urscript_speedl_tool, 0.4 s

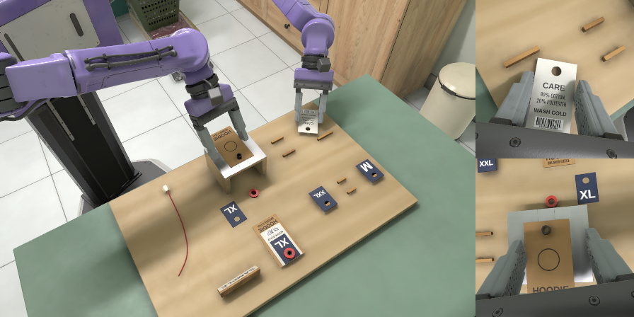R -51 607 490, 31 86 -41, -80 1 -59, 70. L 153 685 633, -10 77 -63, -99 0 15, 49. Camera 1568, -4 80 59, 100 5 0

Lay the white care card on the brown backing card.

speedl(in_tool([0.065, 0.106, -0.040, 0.40, 0.11, -0.56]), a=5) # right
rq_move(57) # right
speedl(in_tool([-0.001, 0.002, 0.001, 0.00, 0.00, 0.00]), a=5) # left
rq_move(135) # left
